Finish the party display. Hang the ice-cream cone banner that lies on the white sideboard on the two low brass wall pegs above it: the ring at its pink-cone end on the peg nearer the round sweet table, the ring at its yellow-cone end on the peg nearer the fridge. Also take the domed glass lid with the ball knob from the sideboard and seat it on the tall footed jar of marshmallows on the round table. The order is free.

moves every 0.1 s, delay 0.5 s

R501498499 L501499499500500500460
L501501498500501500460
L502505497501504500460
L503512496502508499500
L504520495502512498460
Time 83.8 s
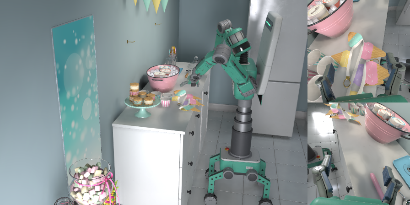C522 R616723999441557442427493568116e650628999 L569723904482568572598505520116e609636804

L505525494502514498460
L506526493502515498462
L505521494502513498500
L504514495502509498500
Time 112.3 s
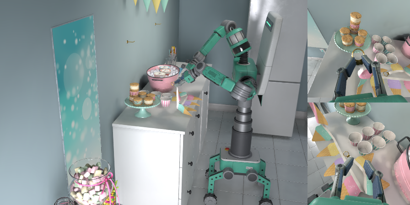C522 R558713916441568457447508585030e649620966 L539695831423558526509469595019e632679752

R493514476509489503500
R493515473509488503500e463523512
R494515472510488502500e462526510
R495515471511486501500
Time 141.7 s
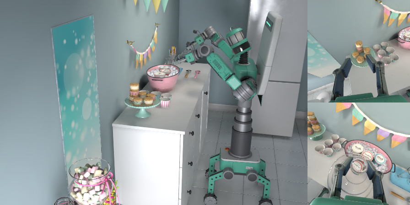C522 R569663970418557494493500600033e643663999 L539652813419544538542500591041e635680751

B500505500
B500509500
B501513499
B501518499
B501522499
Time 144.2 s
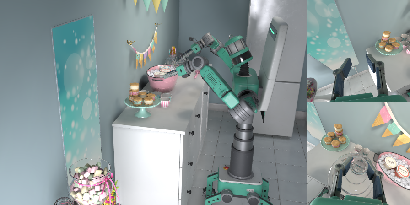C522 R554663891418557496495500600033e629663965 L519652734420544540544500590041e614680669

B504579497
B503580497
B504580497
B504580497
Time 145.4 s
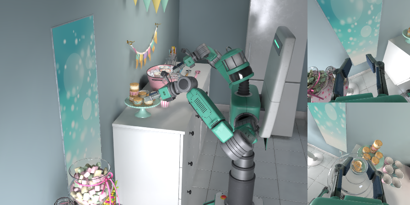C522 R533663800418557498498500600033e610663872 L495652644421544542547500589041e588680577

B504576497
B503574497
B503573497
B503570497
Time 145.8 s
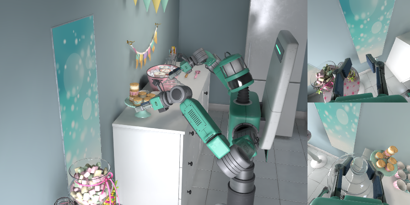C522 R526663769418557499499500600033e604663841 L486652613421544542547500588041e579680546

B503568498
B503565498
B503564498
B503561497
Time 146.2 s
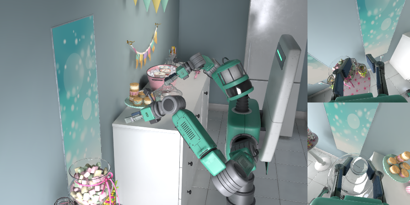C522 R519663740418557500500500600033e597663812 L478652585421544543548500588041e570680517

B503558498
B503555498
B502552498
B502549498
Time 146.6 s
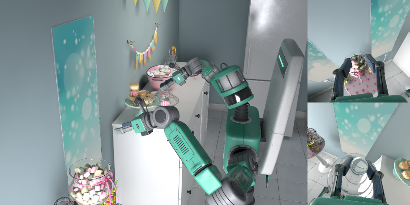C522 R512663714418557500500500600033e591663786 L470652560422544544549500587041e562680491

B502546498
B502542498
B502537499
B502534499
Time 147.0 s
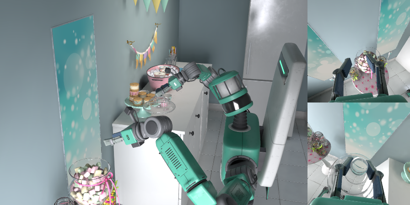C522 R506663693418557501501500600033e586663764 L463652538422544544549500587041e554680469

B501531499
B501527499
B501523499
B501519499
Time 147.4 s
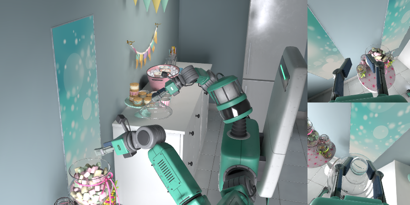C522 R502663676418557501501500600033e582663747 L458652522422544545550500587041e549680452

B500515499
B500511500
B500507500
hold
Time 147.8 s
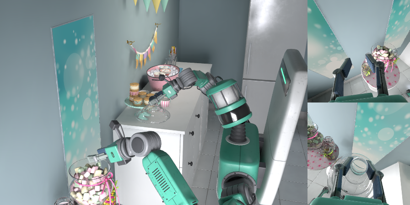C522 R499663666418557501502500600033e579663736 L455652511422544545550500587041e545680442

hold
hold
hold
hold
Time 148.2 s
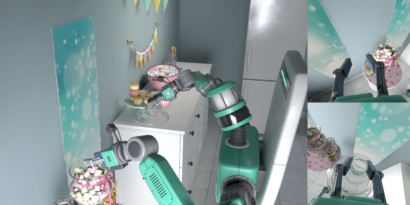C522 R498663661418557501502500600033e578663731 L453652507422544545550500587041e544680437

hold
R497498493500499500500
R492499486500497500500
R483500474500495500500
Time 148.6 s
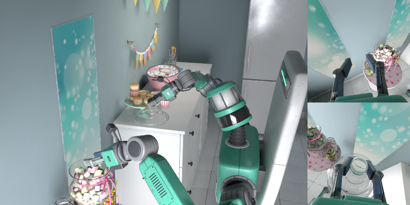C522 R498663662418557501502500600033e578663731 L454652508422544545550500587041e544680437

R476500464500493500500
R470500454500492500500
R467500449500490501500e460496467
R465500446500490501500
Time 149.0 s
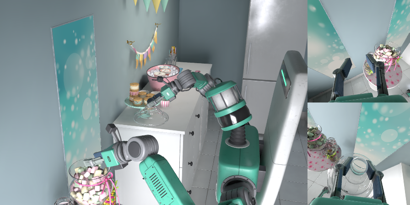C522 R496664659418558500500500600033e576662730 L454652507422544545550500587041e544680437

R465501447499490501500
R465500447499489501500
R465500448500489501500
R465500448500490501500
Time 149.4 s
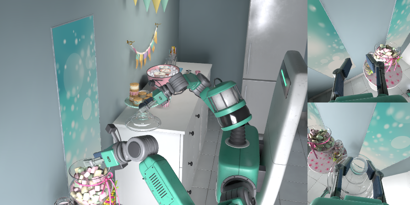C522 R484664641419558491489500599033e562659719 L453652507422544545550500587041e544680437

R465500447500490501500e468508453
R465500447499490500500
R466500448499490500500
R467500450499490501500
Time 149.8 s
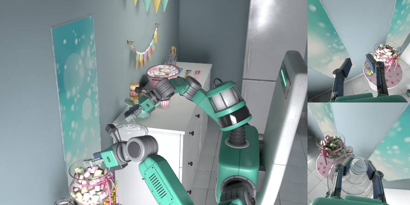C522 R469666619421558479475500597033e548658703 L453652507422544545550500587041e544680437

R469500453500491501500
R472502458500493501500
R476503463499494501500
R480504470499495501500
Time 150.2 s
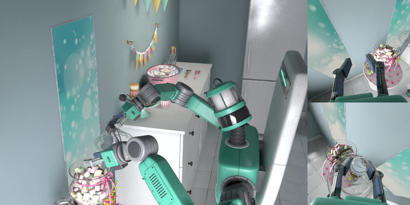C522 R453667596425558468461500592033e537661683 L453652507422544545550500587041e544680437

R484502476
R490501483500498501500
R495500490
R498499497
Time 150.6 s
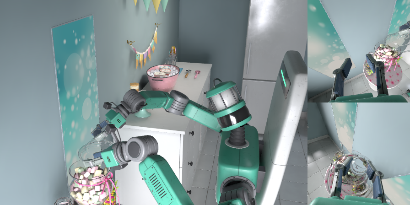C522 R441669578429558461452500587033e531665662 L453652507422544545550500587041e544680437

hold
hold
hold
hold
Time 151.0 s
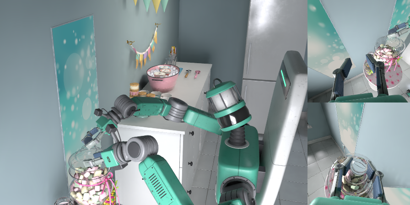C522 R435671569430558458448500586033e530668650 L453652507422544545550500587041e544679437

hold
R503497502
R504496502
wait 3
R502502502
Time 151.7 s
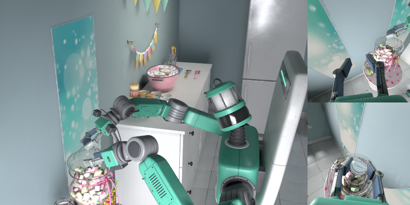C522 R435671569430558458448500586033e530668650 L453652507422544545550500587041e544679437

R502506502
R502510503
R503512504
R503512504
R503510502
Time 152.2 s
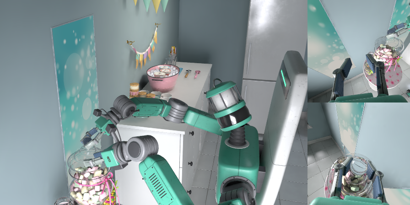C522 R435671569430558458448500586033e530668650 L453652507422544545550500587041e544679437

R503506501
R502503501
hold
hold
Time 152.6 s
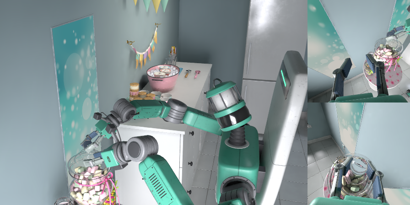C522 R435676570430557458449500586033e529670654 L453652507422544545550500587041e544679437

R502500501
hold
hold
R502502502
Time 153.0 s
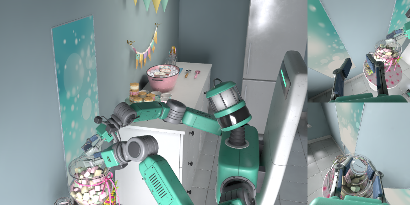C522 R435679570430557458448500586033e528671655 L453652507422544545550500587041e544679437

R501505502
R501508502
R501510502 L501498502
hold
R501511503
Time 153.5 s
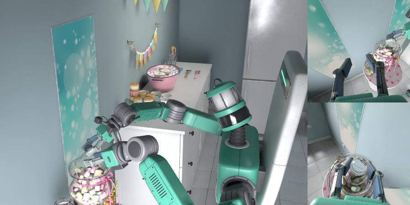C522 R435679570430557457448501586033e528671655 L453652507422544545550500587041e544679437

hold
hold
R501506501
R501503501501500499529
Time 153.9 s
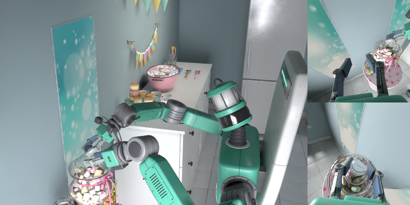C522 R435679570429556457448501586033e528672655 L454652507422544545550500587041e544679437

R502503501
R502502501
hold
hold
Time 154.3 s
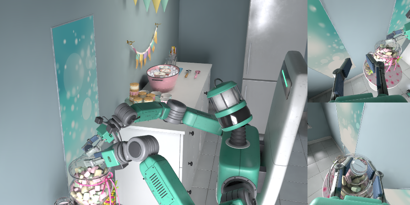C522 R436679570429556457448501586033e528672655 L454652507422544545550500587041e544679437

hold
R504497501
R508493504
R513487507
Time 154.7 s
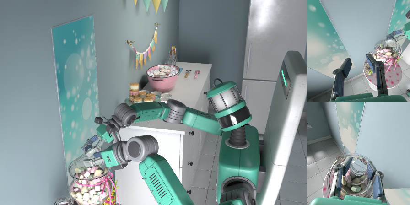C522 R435680570430557457448500586056e528672655 L453652507422544545550500587041e544679437

R521478512
R529470517
R537464522
R540461523
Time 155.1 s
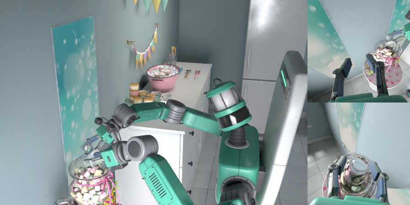C522 R436680570430557458449500586062e528671656 L453652507422544545550500587041e544679437

R534466520e510486520
R525475515
R513488508
hold
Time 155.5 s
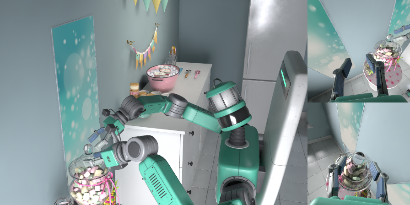C522 R446669576430557458449500586062e532664666 L453652507422544545550500587041e544679437

hold
hold
hold
hold
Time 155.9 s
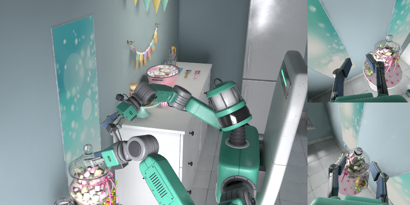C522 R457659583430557458449500586062e535659674 L454652507422544545550500587041e544679437

hold
R501499501
hold
hold
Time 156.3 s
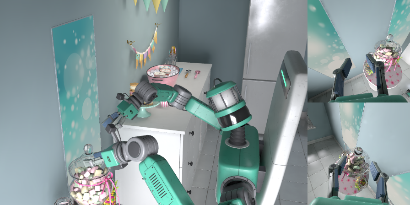C522 R457659582430557458448500586062e535659674 L453652507422544545550500587041e544680437

hold
hold
hold
hold
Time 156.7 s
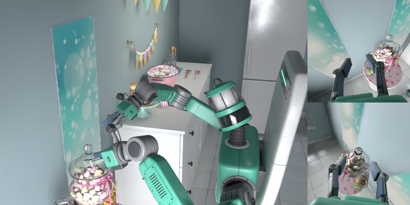C522 R457659582430557458448500586062e535659674 L453652507422544545550500587041e544680437

hold
hold
hold
hold
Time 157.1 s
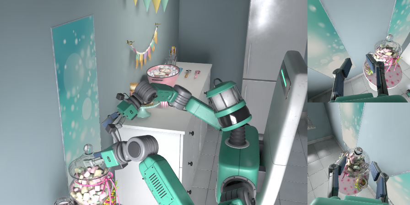C522 R456659582430557458448500586062e535659674 L453652507422544545550500587041e544679437

done
